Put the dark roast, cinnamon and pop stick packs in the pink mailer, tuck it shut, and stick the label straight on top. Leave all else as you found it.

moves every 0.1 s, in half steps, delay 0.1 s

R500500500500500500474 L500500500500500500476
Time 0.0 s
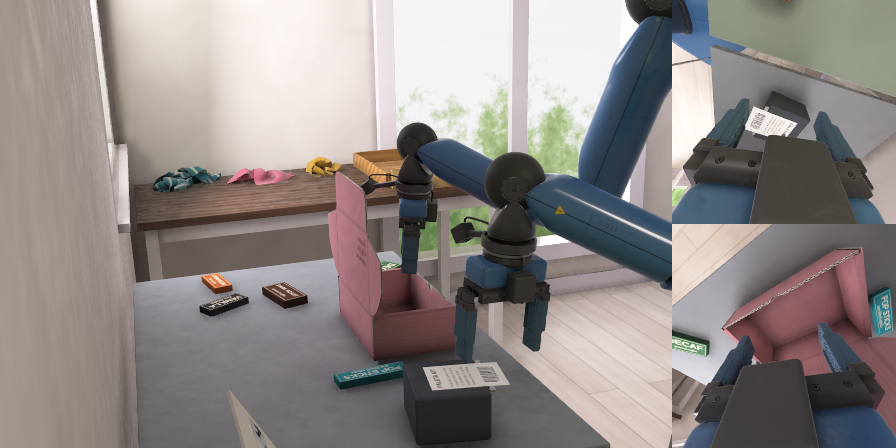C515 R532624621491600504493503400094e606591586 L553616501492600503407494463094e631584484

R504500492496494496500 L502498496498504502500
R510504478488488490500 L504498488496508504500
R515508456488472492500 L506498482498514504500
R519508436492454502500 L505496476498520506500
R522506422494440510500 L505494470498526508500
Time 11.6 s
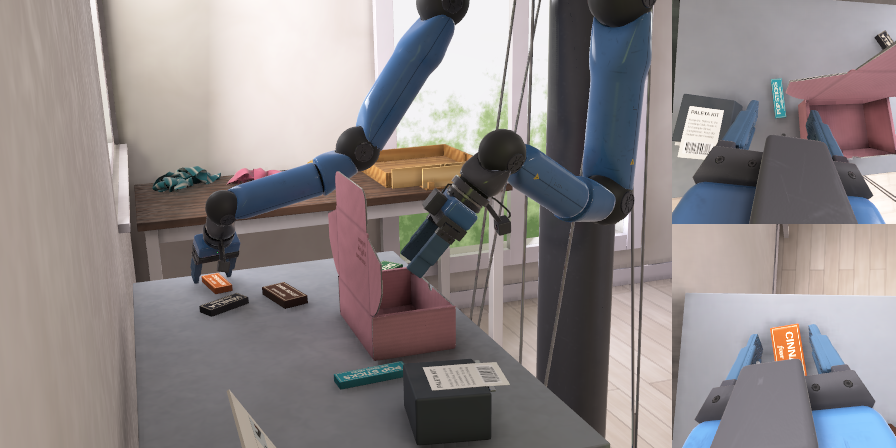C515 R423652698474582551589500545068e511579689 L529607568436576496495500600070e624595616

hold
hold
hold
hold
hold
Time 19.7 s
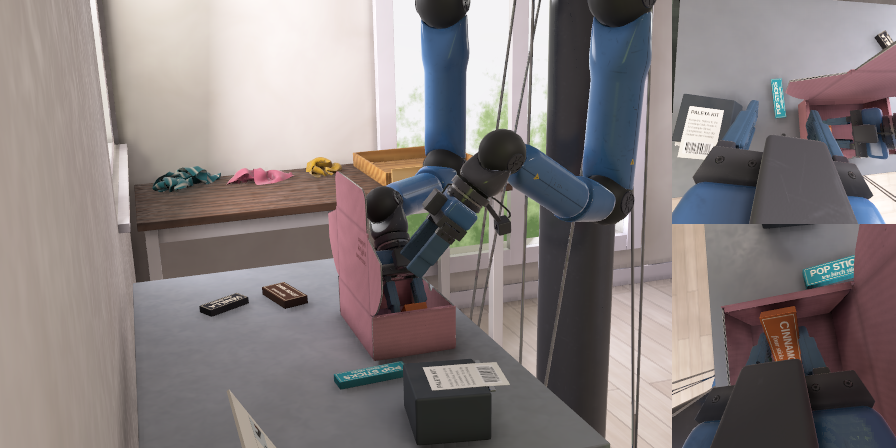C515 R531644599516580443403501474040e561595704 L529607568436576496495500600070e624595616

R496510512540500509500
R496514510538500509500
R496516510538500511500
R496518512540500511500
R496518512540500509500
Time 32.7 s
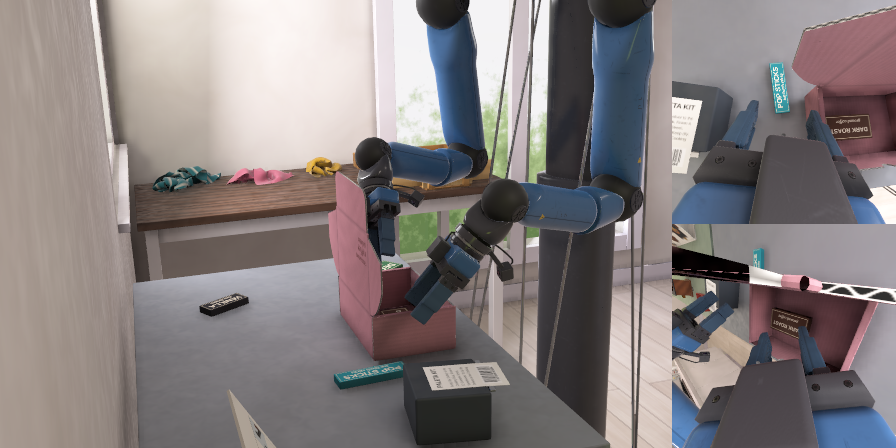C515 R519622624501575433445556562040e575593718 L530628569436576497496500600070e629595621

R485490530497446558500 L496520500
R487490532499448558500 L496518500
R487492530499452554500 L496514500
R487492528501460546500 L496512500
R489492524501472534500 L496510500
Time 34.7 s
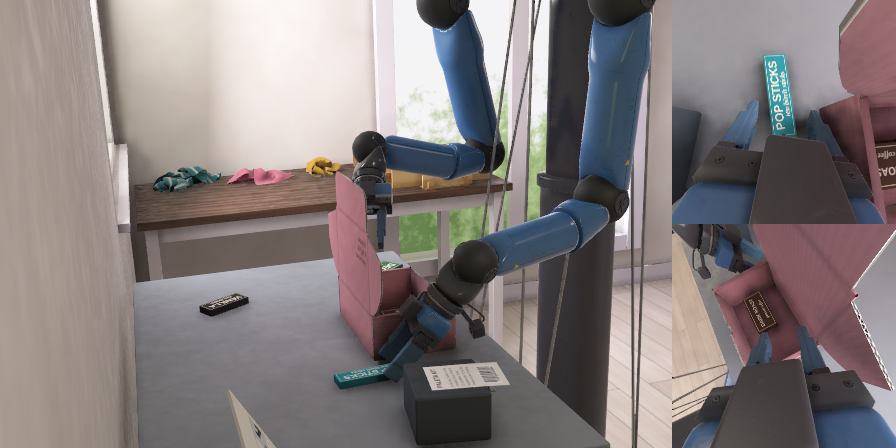C515 R513619636493571430400500509040e585590718 L518653568436576497496500600070e621595615

hold
hold
L500498500500500500471
L500500500
hold
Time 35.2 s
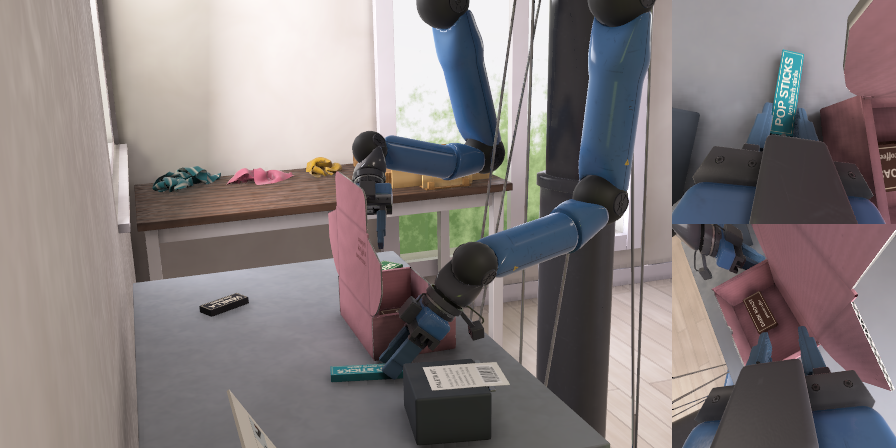C515 R513619636493571430400500509040e585590718 L518653568436576497496500600034e621594615

hold
L500500500500500500493
L500500500500500500504
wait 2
L500480500
L504458498
L518442492500508500500
L534432485500520500500
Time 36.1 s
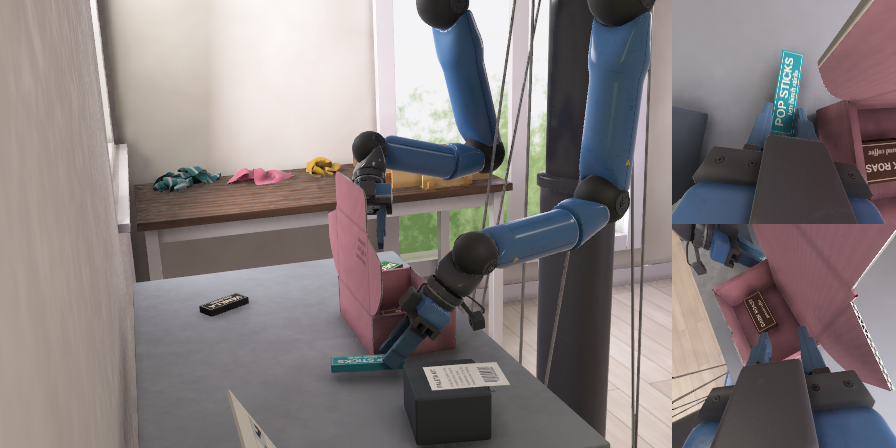C515 R513619636493571430400500509040e585590718 L519647568436577498497500600032e622595615

L555440475500534500500
L575452468500546500500
L585458468500554500500
L580458478500558500500
L542464521500562500500
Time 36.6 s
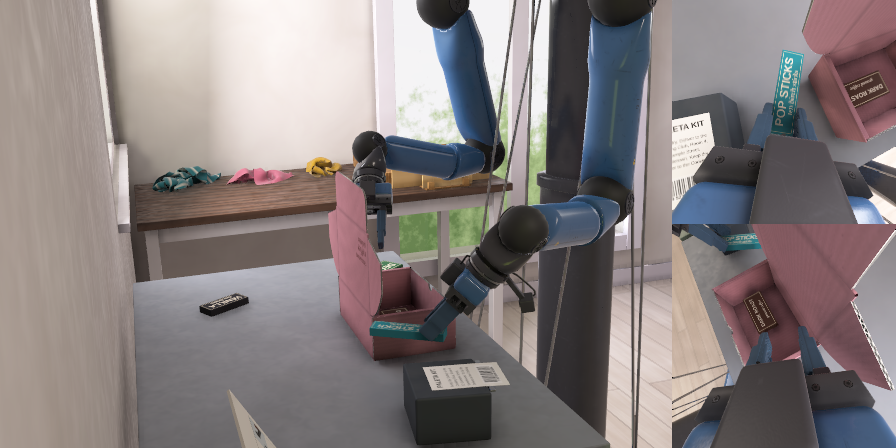C515 R513619636493571429400500509040e585590718 L538632561439576522535501594032e622594612

L501468566500564498500
L476478593500566498500
L466486601500564500500
L466490603502560500500
L470492601502556500500
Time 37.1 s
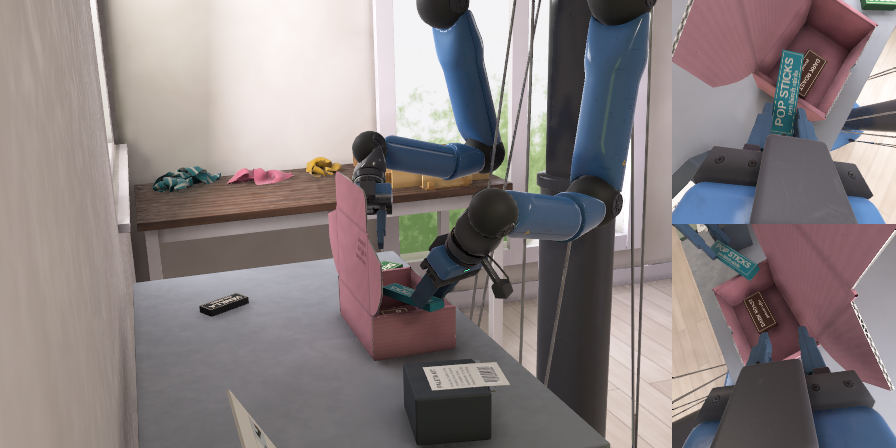C515 R513619636493571430400500509040e585590718 L535626581463577552582501558032e615593606

L474494595502548500500
L478498584500538500500
L483510562500524500500
L489520536502510502500
L494514516502504502500
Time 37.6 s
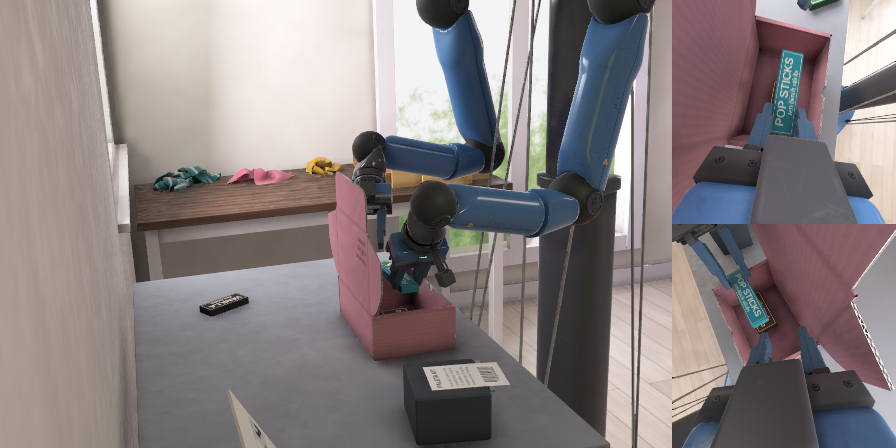C515 R513619636493571430400500509040e585590718 L529626602483577561596500527032e607591607

hold
hold
L500518500
L500536500
L500548500
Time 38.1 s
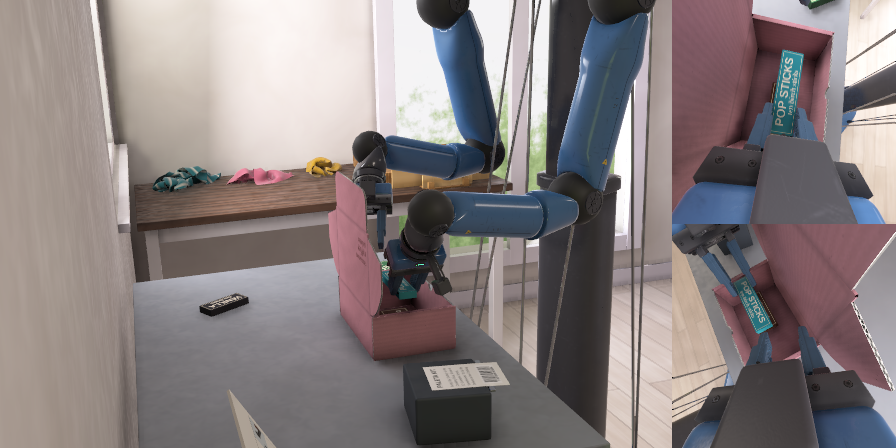C515 R513619636493571430400500509040e585590718 L528631604484576562597500525032e607591607

L498552500
L498544500
L500530500
L500522500
L500518500498500500514
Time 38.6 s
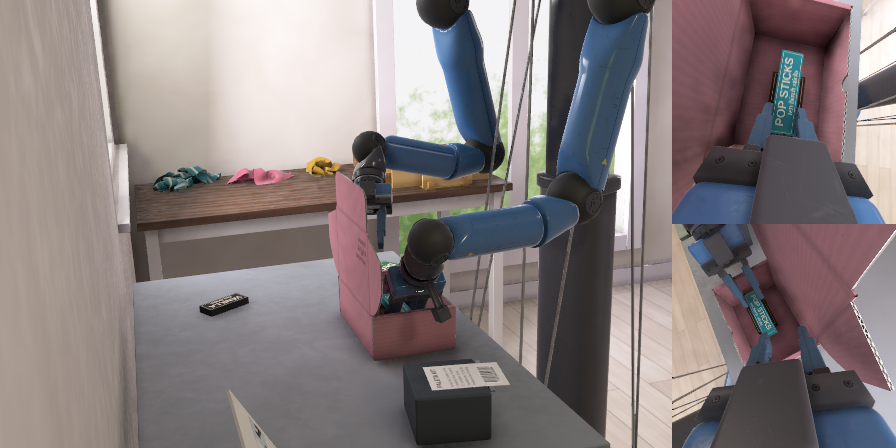C515 R513619636493571430400500509040e585590718 L528642604484576562597500525032e607591607

hold
L500502500
hold
hold
hold
L502478500
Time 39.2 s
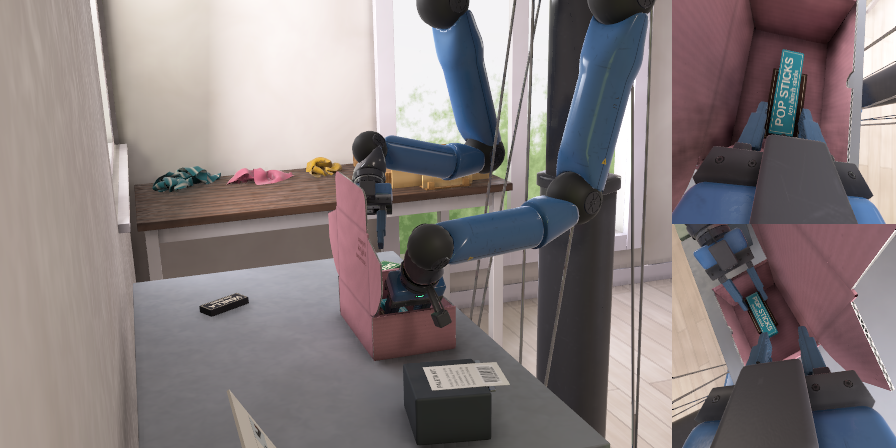C515 R513619636493571430400500509040e585590718 L528644604484577562597501525046e607591607

L502452500
L502434498
L502426498
L502432500
L500450502
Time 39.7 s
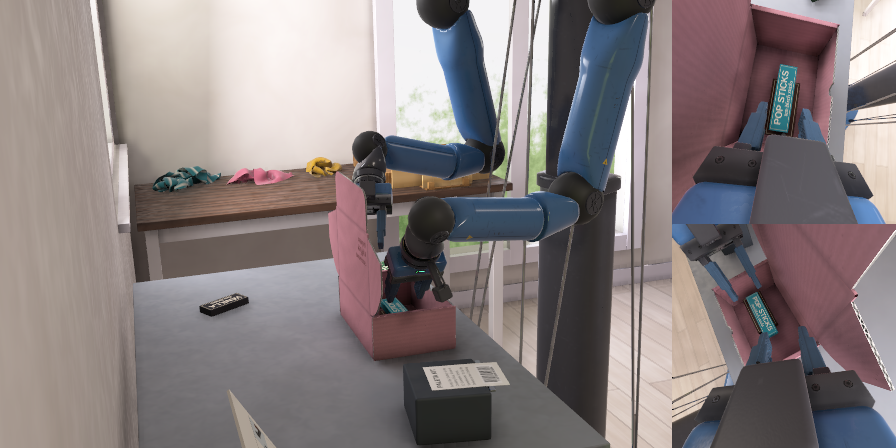C515 R513619636493571430400500509040e585590718 L528631603483577561597501525046e607592607

L500474500
L500492500
L500498500502500500500
hold
B499500499
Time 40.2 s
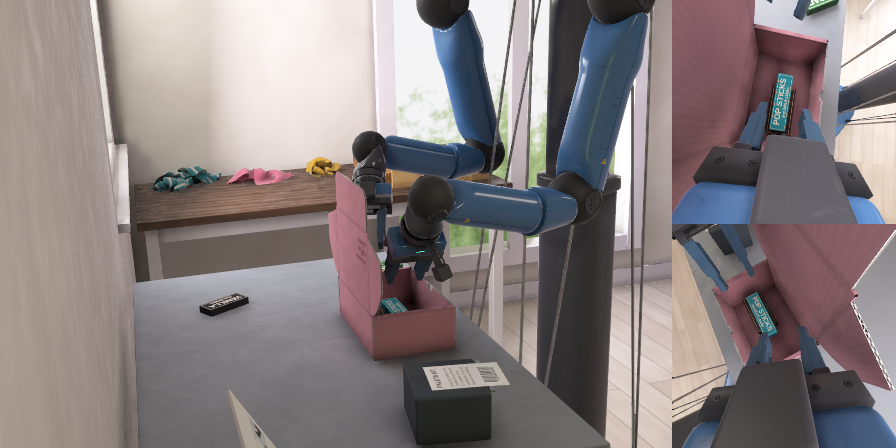C515 R513619636493571430400500509040e585590718 L529624603484577562597501525046e606591607

B492503491
B479509478
B467514464
L512494506 B459517455
B455519452
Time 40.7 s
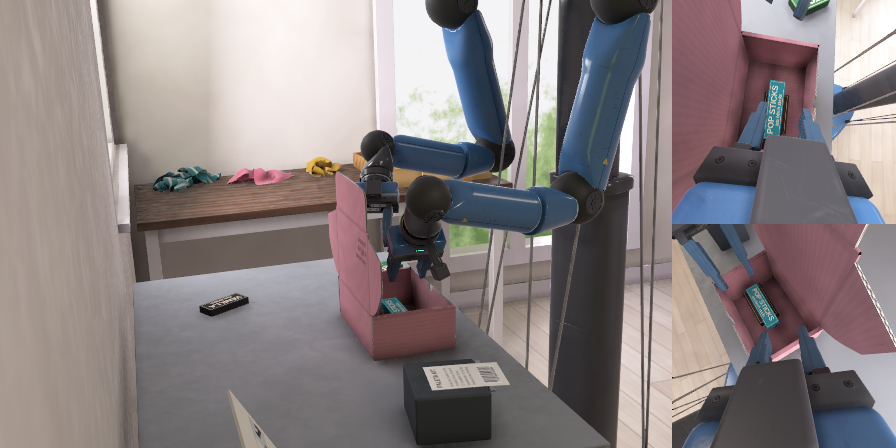C515 R518620644489571430401500516040e596590722 L531625611488576563598500519046e611591610

B458518455
B467514463
B480509476
B493504491
hold
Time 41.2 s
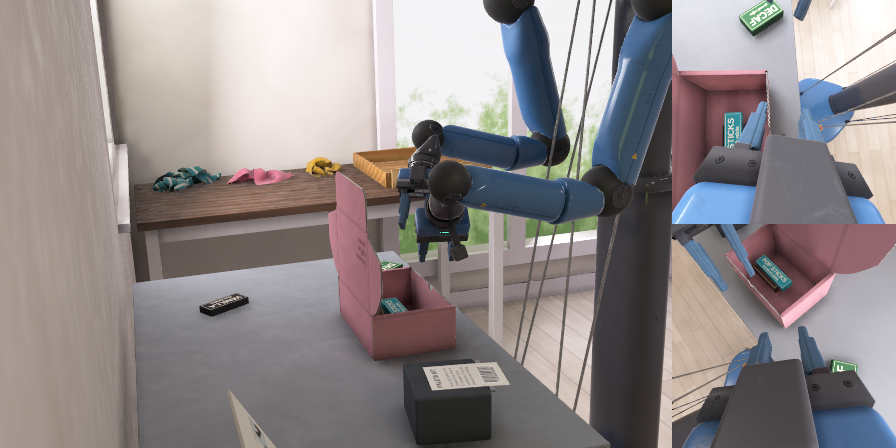C515 R539618664478570432405499530040e625590729 L547623629497577564600501504046e622591616

hold
hold
hold
hold
hold
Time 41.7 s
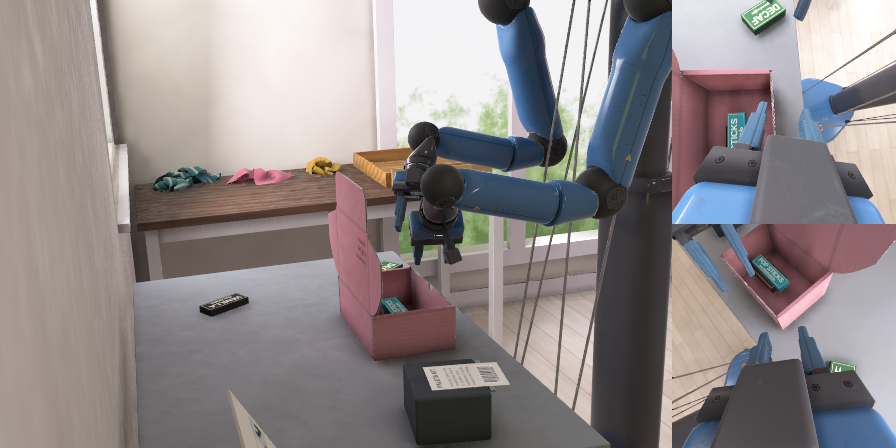C515 R537619664478571433405500530040e625590729 L545624629498577564600500504046e622591615

hold
hold
hold
R494492506500498500500 L502506480500496500494
R490482512500496500500 L505512458502490500500
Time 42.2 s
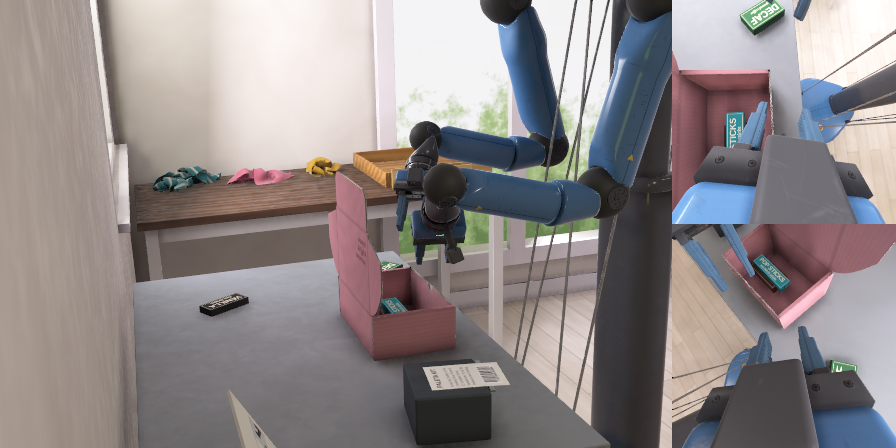C515 R537619664478571433405500530040e625590729 L545624629497577564600500504046e622591615

R482474514500494500500 L507512432504484500500
R472472513500492500500 L508512410506480500500
R458470509500488500500 L506512396506476500500
R450470505500484500500 L504512394504474502500
R444472501500484500500 L502508392504474502500
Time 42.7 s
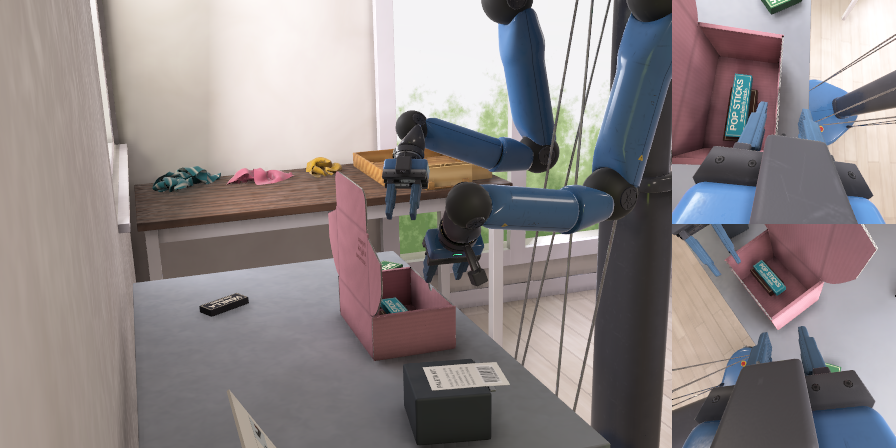C515 R531612667483570431403500523040e615593723 L547627608487574566598500520046e623591610

R440474497502482500500 L500500392504476500500
R440478491502482500500 L490488394504482500500
R440480487500482500500 L476476398502488500500
R438482487500482500500 L458460411500492500500
R438484487500484500500 L444446429
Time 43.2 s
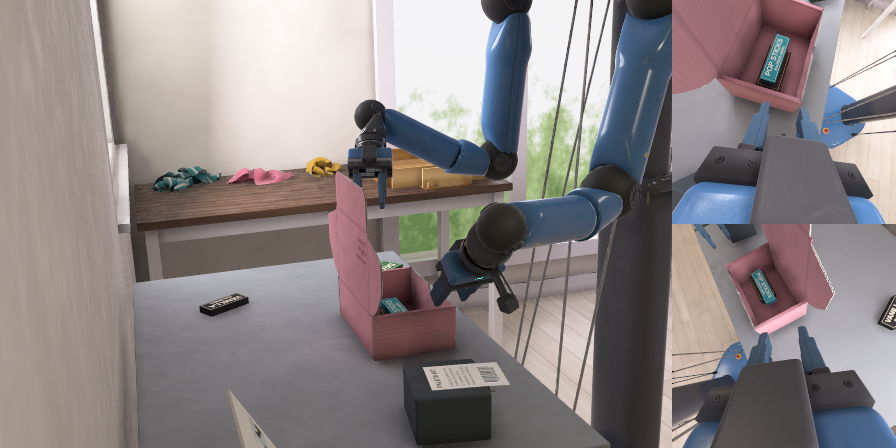C515 R514605665495571429400500506040e590595718 L545626579473570566592500539040e618586596

R440486485500486500500 L435436449
R444486485500486500500 L427428466
R454488487500490500500 L427428476
R462492487500494500500 L434436479
R472496485 L444456491
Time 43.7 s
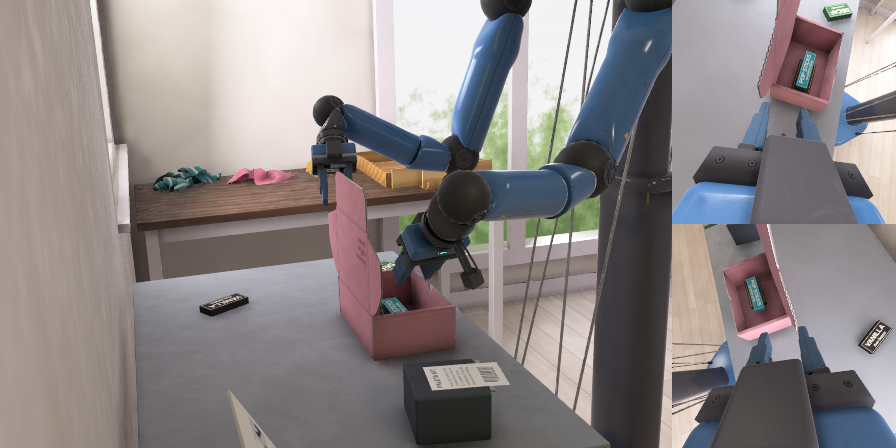C515 R498602661505571429400500492040e568590715 L527608565472570565592499540040e602571581

R482500484 L458476501
R492502490 L478490502
hold
R502498500
hold
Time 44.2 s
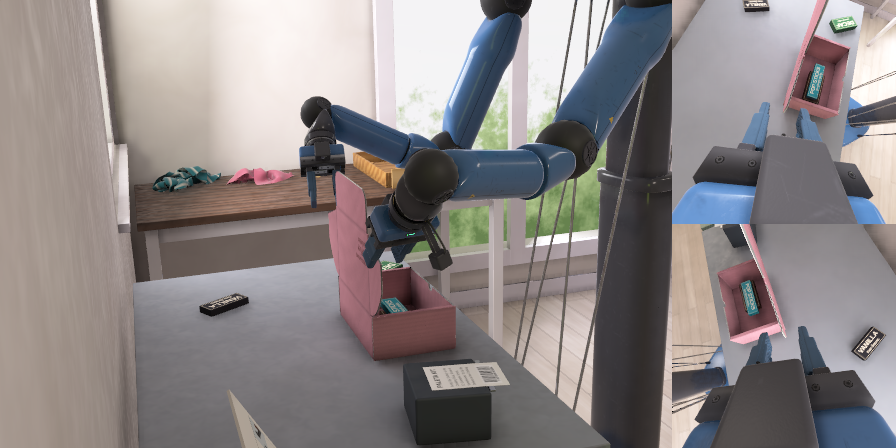C515 R493602658506571430400500491040e563588713 L518602563472571565592500540040e594564578

hold
hold
R502506482500494500495 L494508514500506500484
R503512464500488500484 L491514530500510500500
R507518454500486500500 L489518540500514500500
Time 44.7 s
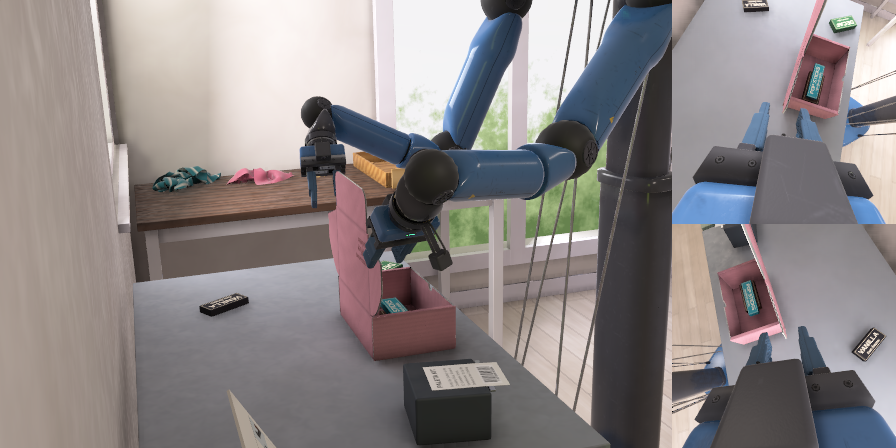C515 R494602656507571430401500489040e563588712 L517602565473571566592500538040e594563578

R511520450500484500500 L491520546500516500500
R513518454500484500500 L493518542500514500500
R511514464500488502500 L495514534500510500500
R508508478500494502500 L496508520
R504504490500498500500 L498504510500502500500
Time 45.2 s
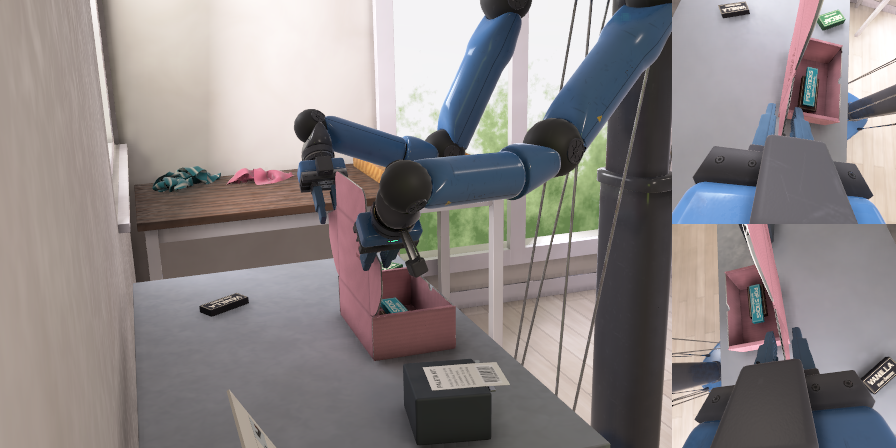C515 R496607644517571431403500477024e560586708 L515607575481570568596500527024e590563582

L500500504
R500500500
R500500500500500500476 L500500500500500500476
hold
hold
L502498502
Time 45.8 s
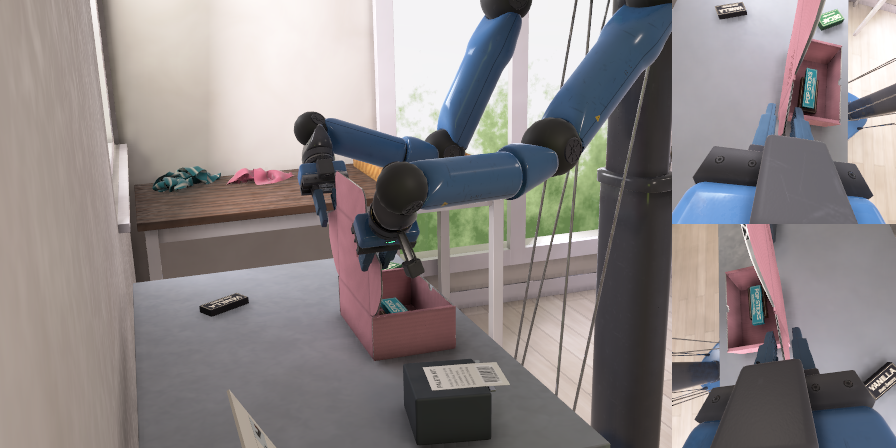C515 R497608642518571432403500475024e560586707 L514608577482570569597499525024e590563583

hold
hold
L500500500
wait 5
R502500500
hold
hold
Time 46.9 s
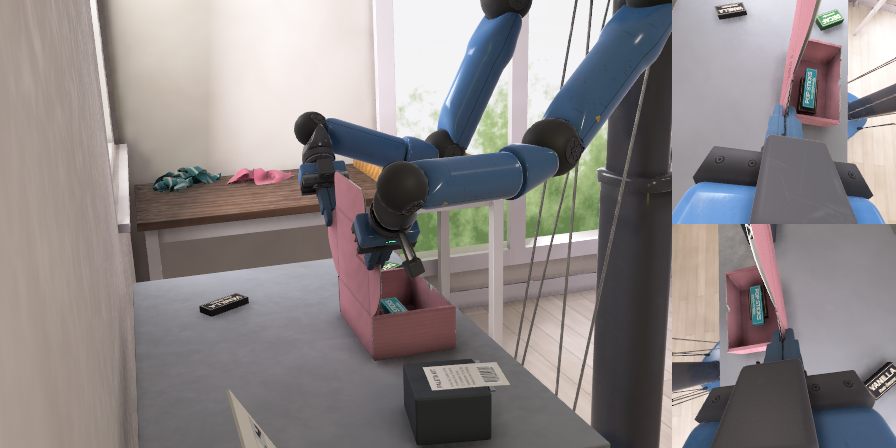C515 R497608642518571432403500475006e560586707 L514608577482570569597500525006e590563583

hold
R504498500500512500504 L502500502500488500504
R508498502500526500500 L506500502500474500500
R512500500500538500500 L510500504500462500500
R512500500500548500500 L512500506500452500500
R514500498498552500500 L512500508500446500500
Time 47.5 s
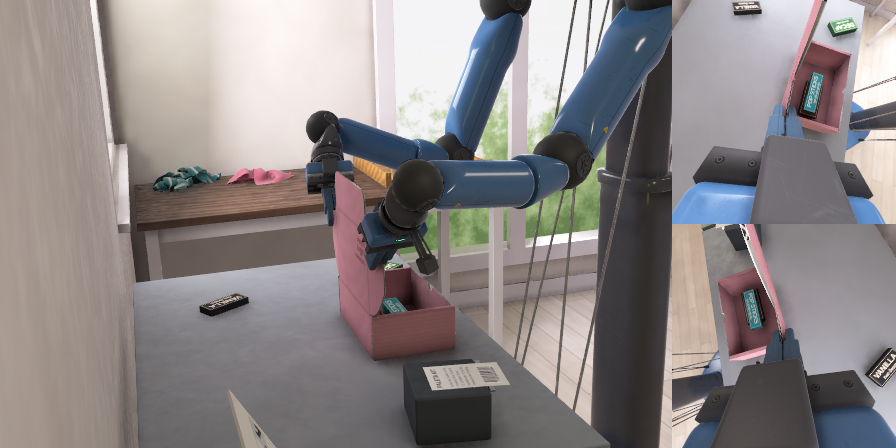C515 R498608642508571430401500488006e568589709 L515608577473571565592500538006e597571587

R514500496498554500500 L510500510500446500500
R514500494500554500500 L508500512502446500500
R512500494500554500500 L506500514502446502500
R512500492498554500500 L506500514500446502500
R512500490498554500500 L504500514500446500500
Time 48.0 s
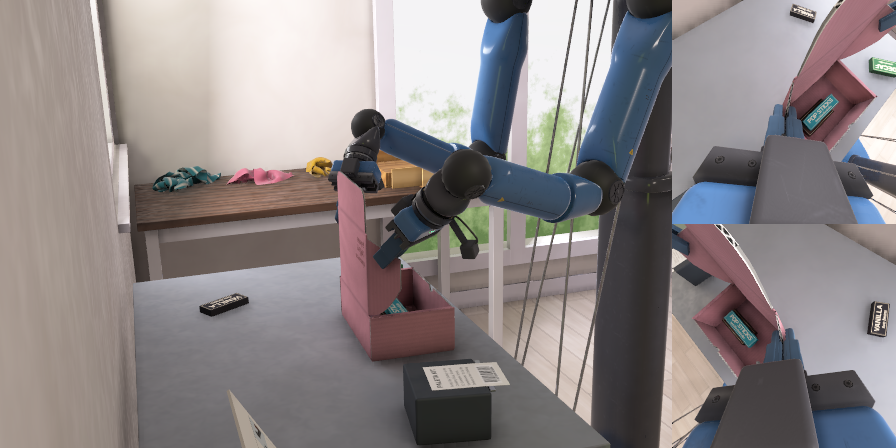C515 R502608642470571437410500543006e586594714 L518608579443571541558500582006e615586601

R510500490500554500500 L504500516502446500500
R508500488500554500500 L502500516502448500500
R508500486498552502500 L500500514500446500500
R508500486498552502500 L498500514500446500500
R506500486500554500500 L498500514500448502500
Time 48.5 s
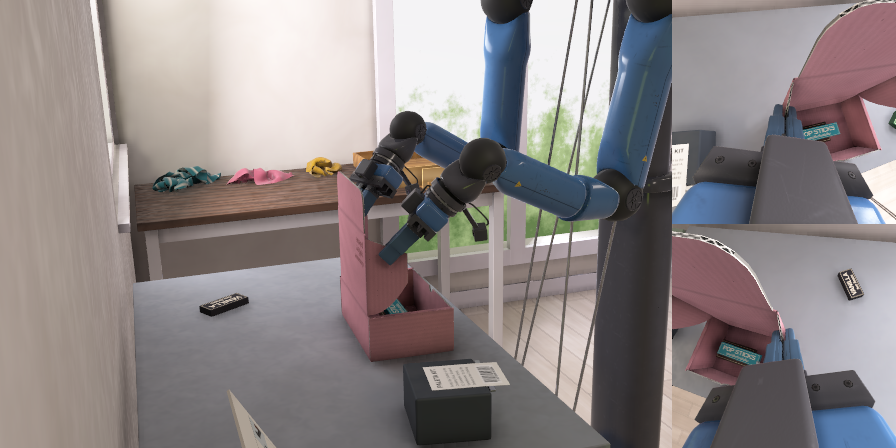C515 R504608640442571460443500582006e593595715 L520608583430571507510500600006e627592614

R508502486500552500500 L500502514500450502500
R516506492498542506500 L510506514498458506500
R526510497496530512500 L522510514496468512500
R534516501496516516500 L532514513496484516500
R538520505498504516500 L536518511496496516500
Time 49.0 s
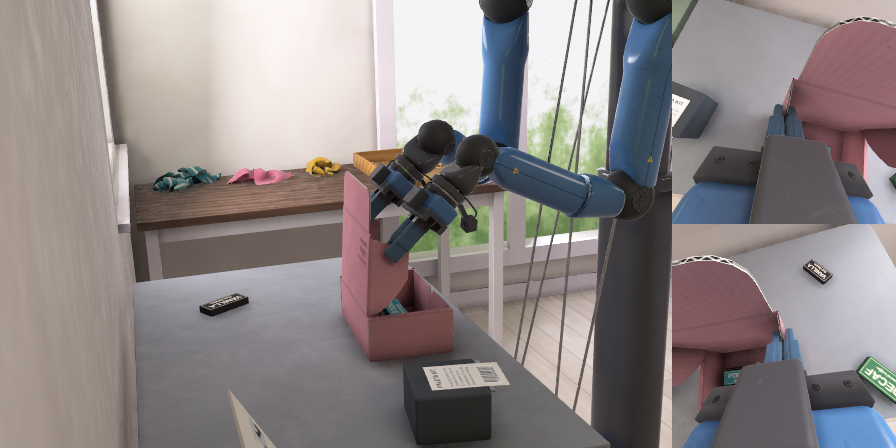C515 R508609638427567486482500598006e592594710 L522609586430567476468500595006e637594621

R536526507498500516500 L536522511496500516500
R534528507496500516500 L532524509494500516500
R532532507498500514500 L528528507494500514500
R528536505498498514500 L528530507494500514500
R526540505498498514500 L526532507494502516500
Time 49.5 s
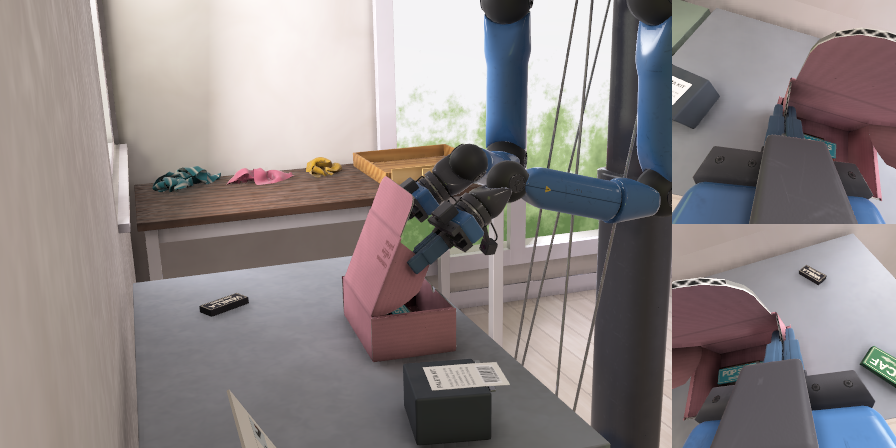C515 R518614640417554486484500599006e598595721 L531616589421555472466500594006e654595625

R524544507498498514500 L524534507496504514500
R520546508498492512500 L520536506496508514500
R516546506498488512500 L516536504496512514500
R512546504498488512500 L514538502494510512507
R508542502498492510517 L510536500494506510521
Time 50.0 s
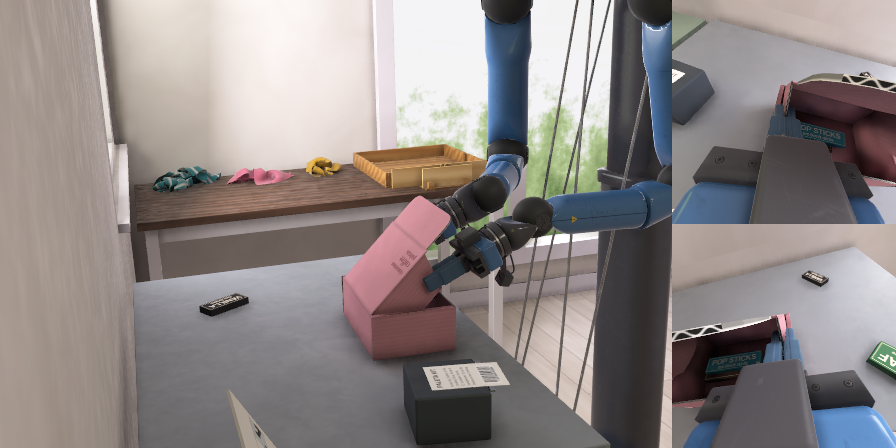C515 R524624642410539480478501598007e601594730 L538625591412540475472498596003e665593629

R504532502500496504500 L504524498496502506500
R500518500502500500500 L500514498
R498510500
R498506500500500498500
L500498498500500500500
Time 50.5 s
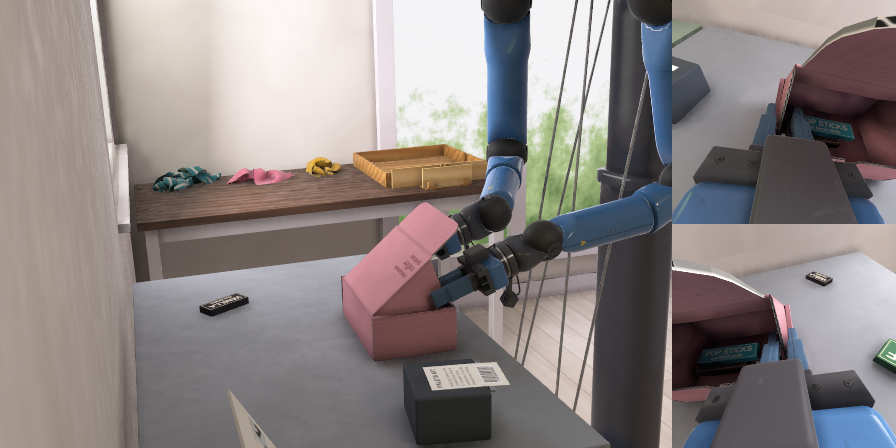C515 R526630643409533477475499597021e601594731 L539630591409534476474500597024e666592630

hold
L502500500
hold
hold
hold
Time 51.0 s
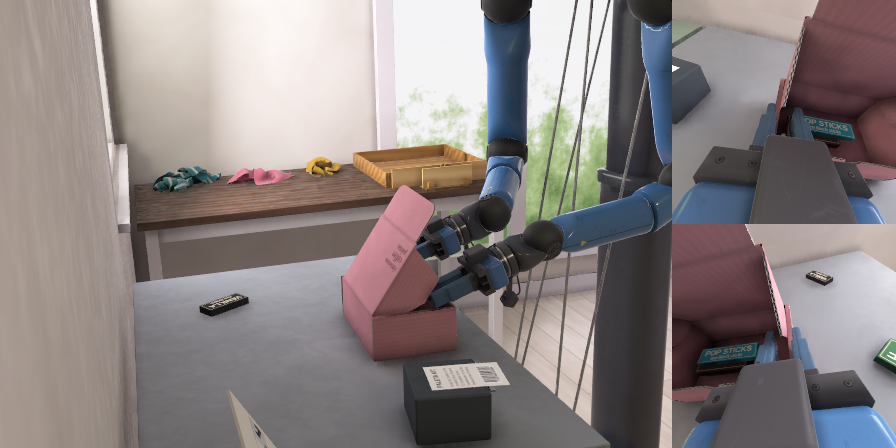C515 R525630643409534476475500597024e601594731 L539630591409534476474500597024e666592630

R518494508500500500476 L514494504
R532488519500498498500 L528486509500500500540
R525490543502490492500 L536476519500500496540
R505496562504480488500 L537466529502500494540
R481500548506476488500 L525464533502500492540
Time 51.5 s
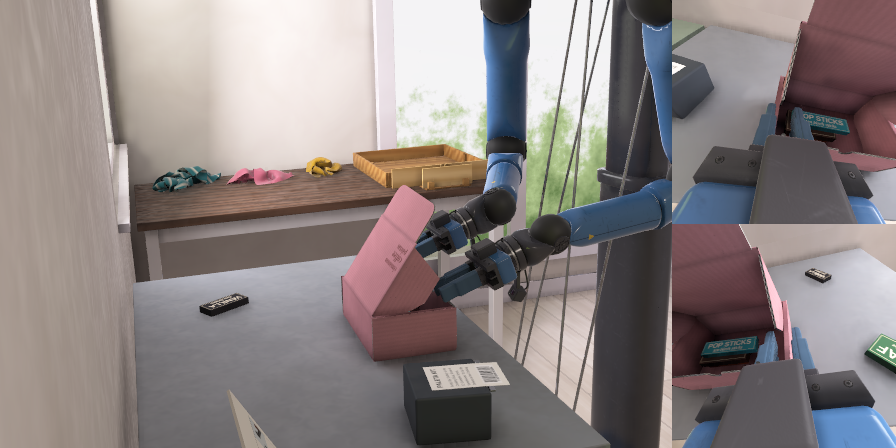C515 R530629647411537474472500596017e603593739 L544627593410536476474500597024e672591632

R463502527506478488500 L513468532502500490540
R452504513506478488500 L507472528504502488529
R450502505506478488500 L503472526504502486500
R452498497506478488500 L501472526504500486500
R454498491508476488500 L501470528504500488500
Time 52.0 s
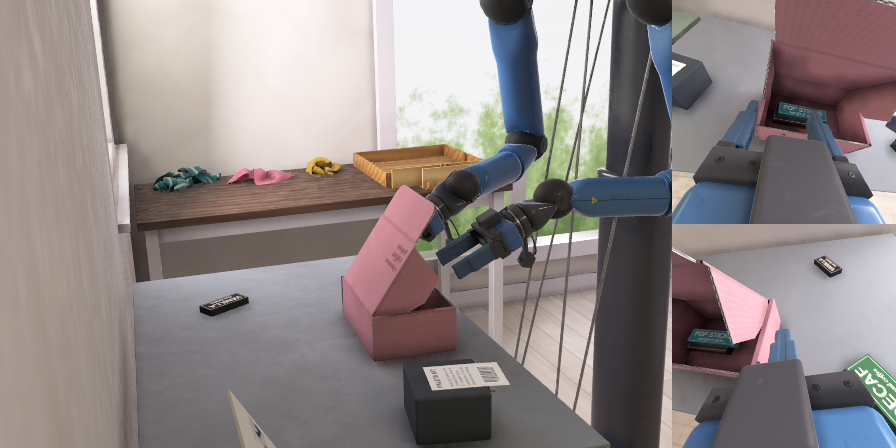C515 R520629655424549458452500587000e615591741 L548618602414546478475500597070e678589629

R454498489508476488500 L503470530504500488500
R446498481512470486500 L501464536504502482500
R429498470518460482500 L499454546505502476500
R421496454520454482500 L497446552507502472500
R427494440520452484500 L491442550507502470500
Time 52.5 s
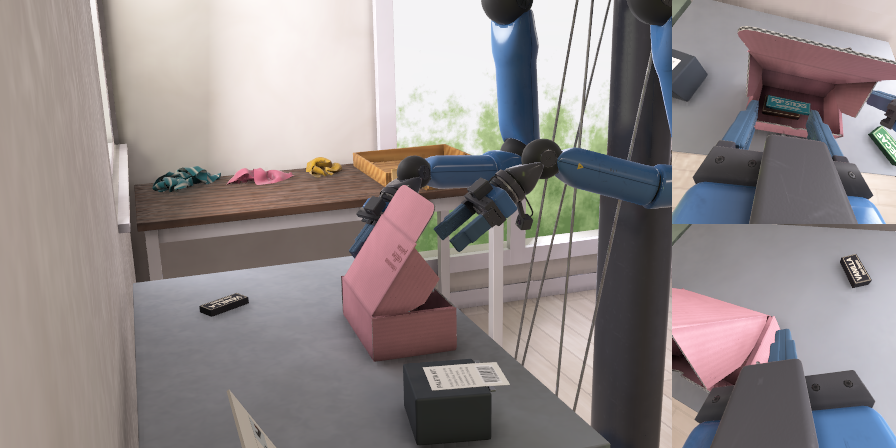C515 R504628650445563445429500571000e605595724 L549608611422560480475500597070e672591623

R444494427522456486500 L483440544507502470500
R466494415522458488500 L477438537507502472500
R490496408518464490500 L471442525505502476500
R508496412514474494500 L464452509504502480500
R516498426510484498500 L464462499504502486500
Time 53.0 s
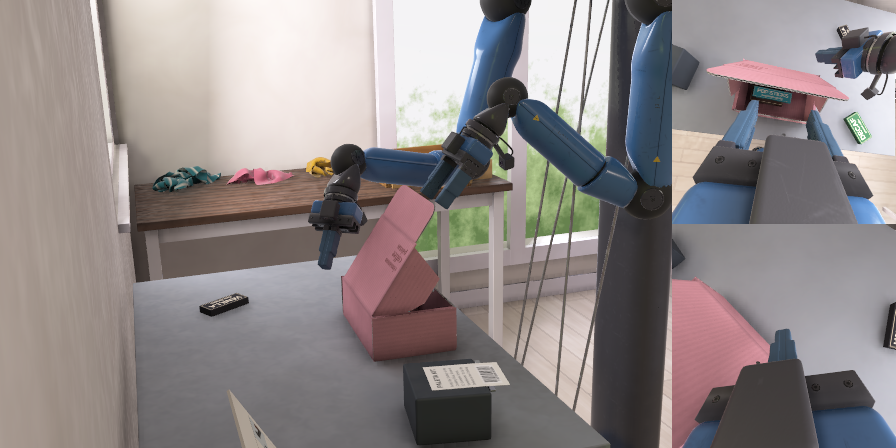C515 R492627629478579443407500536000e572590704 L544592622440579485476500597070e642595624

R515498444504492498500 L472474493502500490500
R509498466 L482486494502500494500
R506498486 L492492498
hold
R500498502
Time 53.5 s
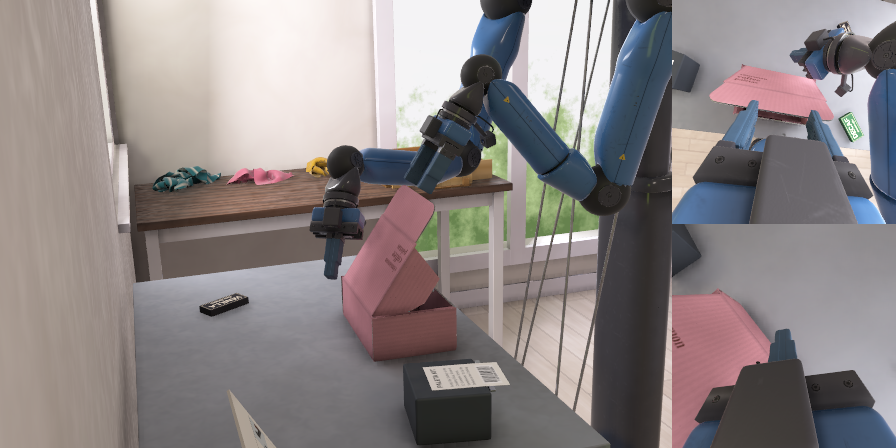C515 R495627615484582445404500529000e568587696 L537586621447584488476499597070e625593625

hold
hold
R504508500 L494510498
R508516502 L490518498498502500500
R508520502 L494520500
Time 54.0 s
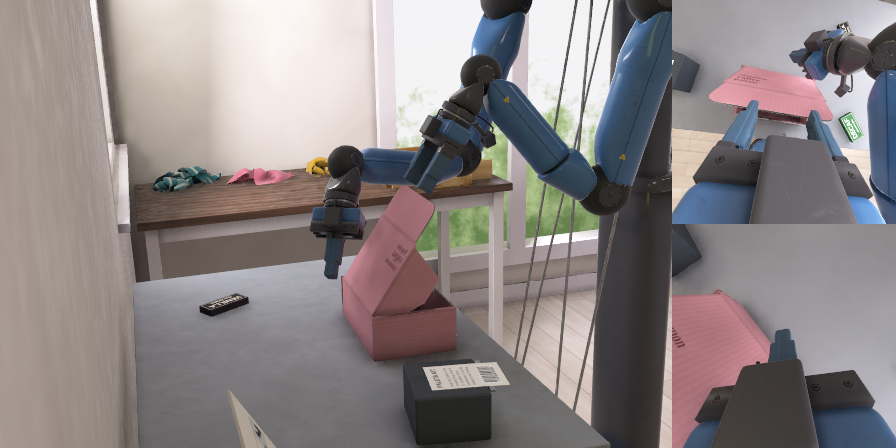C515 R495627615483582445404500529000e568587697 L537586621447584488477499597070e626593625

R508520502 L504518502
R510520502502500500500 L514520504
R510518502 L520524504
R508516502 L522526504
R508516502 L520528504
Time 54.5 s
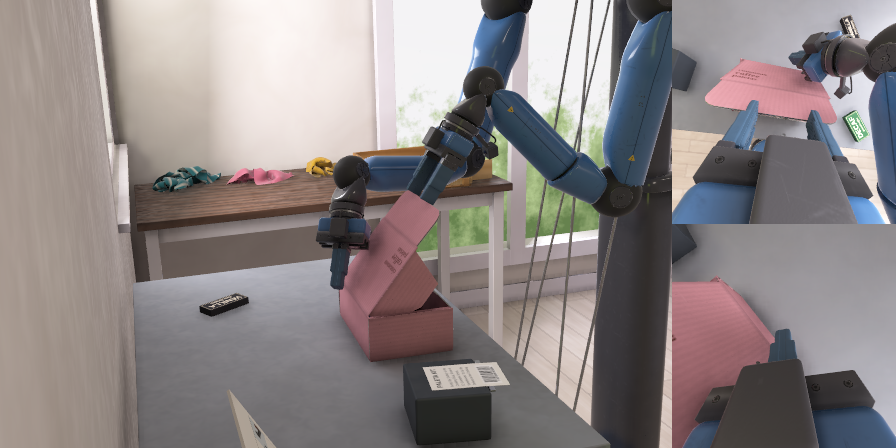C515 R498633616483582445404500529000e570588697 L539592622447584487477500597070e631594624

R508516502 L518528504
R508516502 L516530504
L512532502
L508532502
R502510502500500500500 L506534500
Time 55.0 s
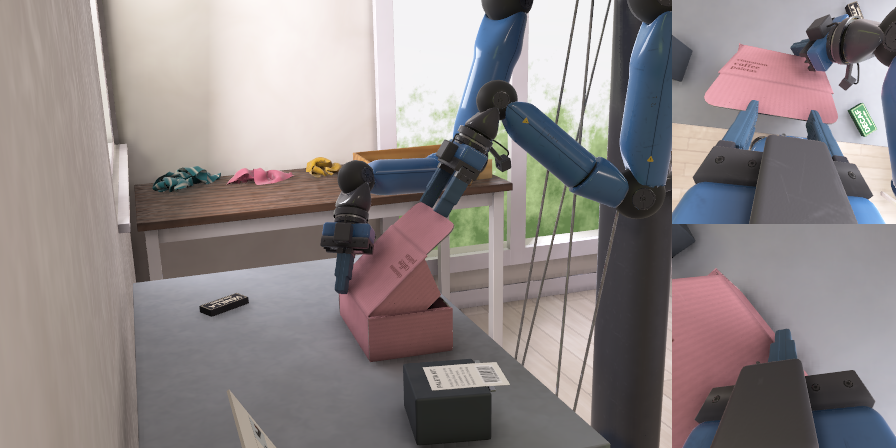C515 R499635616483582445404500529000e571588698 L545598623447584487477500597070e642595624

L506536500
L504540500
L500544500500498502500
L496546498
L492548498498500504500
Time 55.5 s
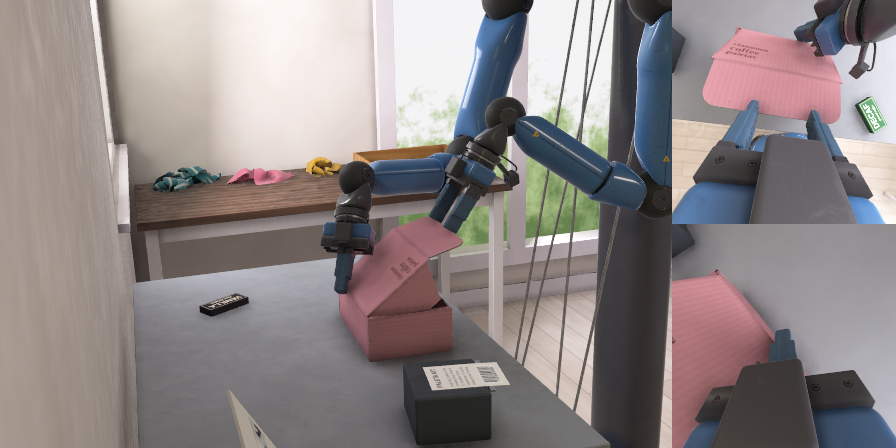C515 R499635616482581445404499529000e572589699 L549607624447584487477500597070e650595623

R506510502 L486550496498500504500
L480548496
L470542493500498504500
L460532491
L458518491
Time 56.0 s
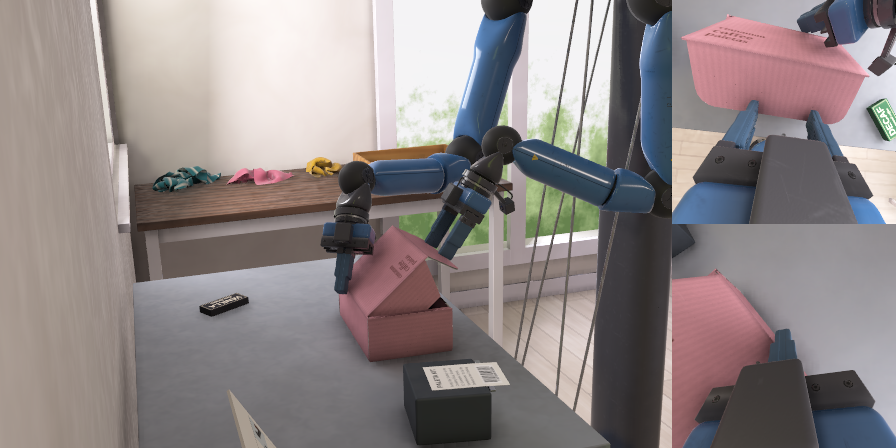C515 R499635616482581445404499529000e572589699 L545620623445582487477500597070e654595622

L460506491
L474500495
L488498496
hold
hold
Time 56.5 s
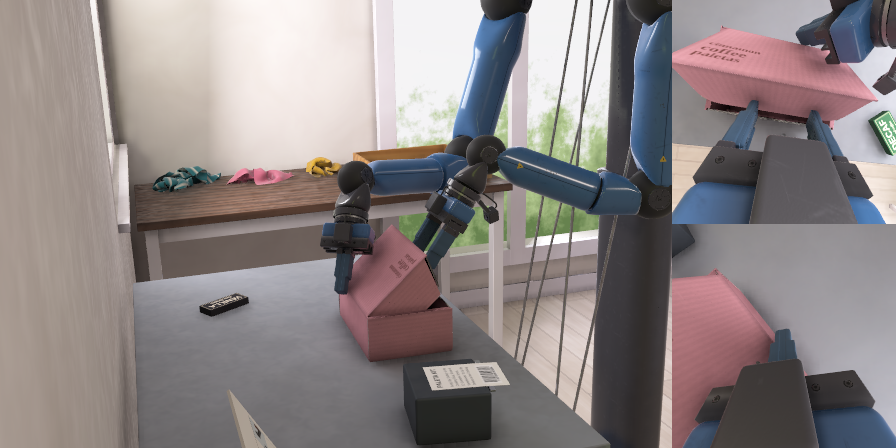C515 R499636616483582445404500529000e571589699 L538622621444582487477500597070e648595623

hold
R500496508
R500482514
R510468514
R524464511
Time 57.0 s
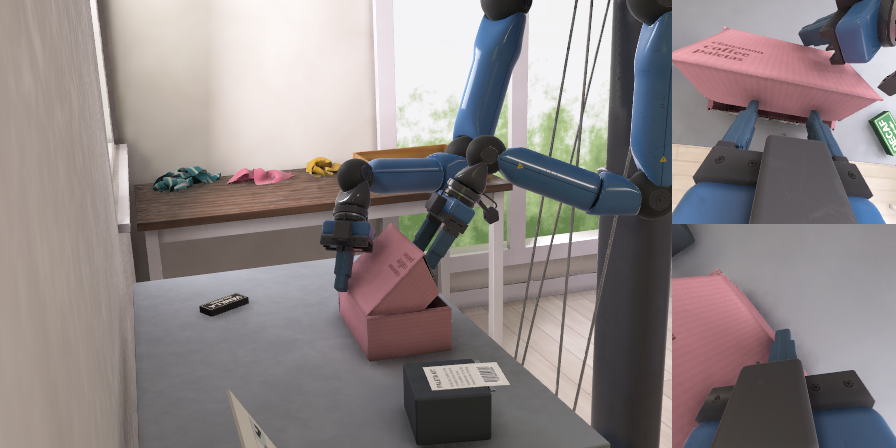C515 R499634618483582445404500529000e572589699 L538622621444582487477500597070e648595623

R532464507
R534466505
R532468505
R528476505 L498502500
R524496505 L498508500
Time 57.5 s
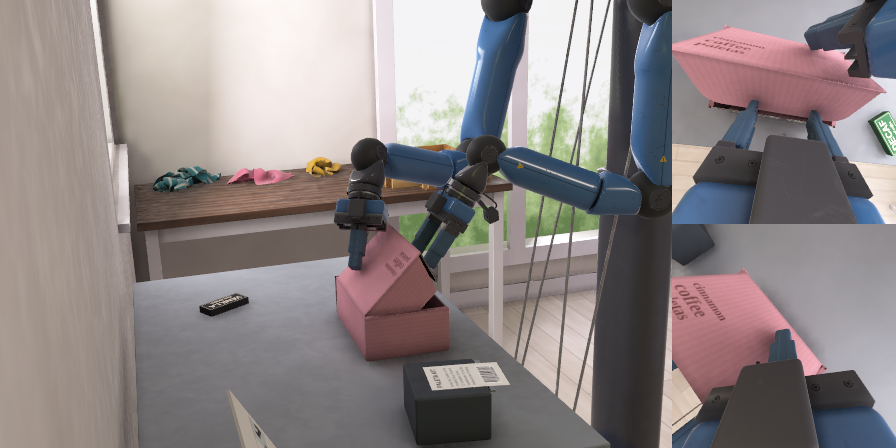C515 R507624620483582445404499529000e577591703 L538622621444582487477500597070e648595623

R522516504 L498514500
R518522504 L504522500
R514520504 L510530502
R512520502502500498500 L510528502500500500500
R510518502 L506524500
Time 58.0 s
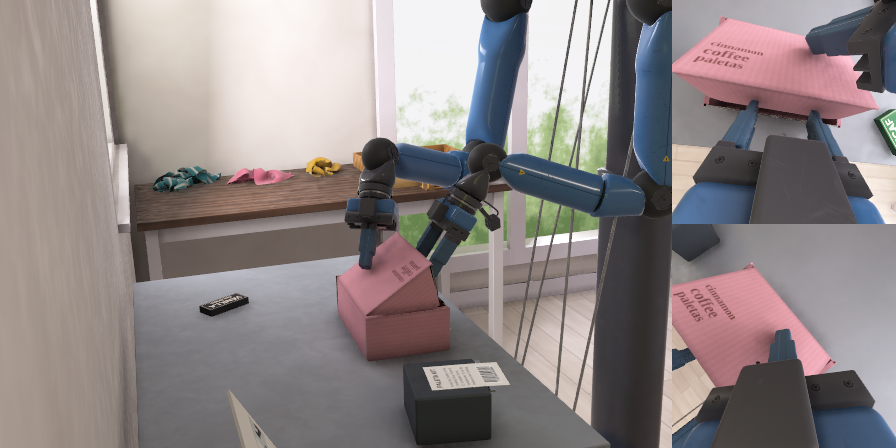C515 R511625621482581445404499529000e581592705 L539626621445582487477500597070e650595623

R506514502 L504516500
L500506500
R504508500 L498502500
hold
hold
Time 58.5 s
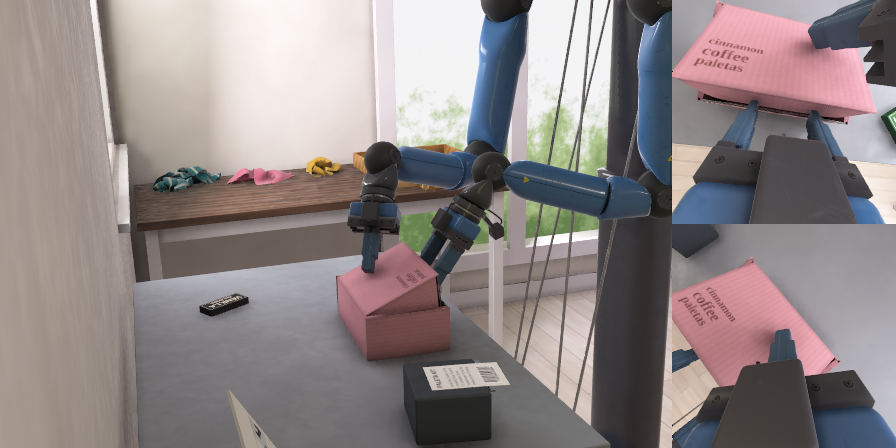C515 R513627622482582445404499529000e582593706 L541631622445582487477500597070e652595623

hold
R504508506 L496500504
R504512510 L500500508
R506518510 L516496510
R506522506 L532492511500500502475
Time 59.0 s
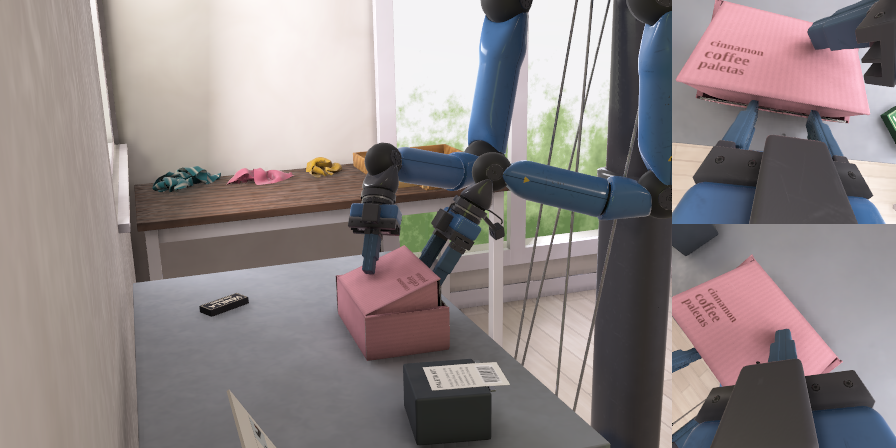C515 R513628623482582445404499529000e583593707 L542631623445582487477500597070e652595623

R504524502 L542490509
R502524502 L542486509
R500520502 L534488507
R500516502 L522492504
R498514502 L512494504
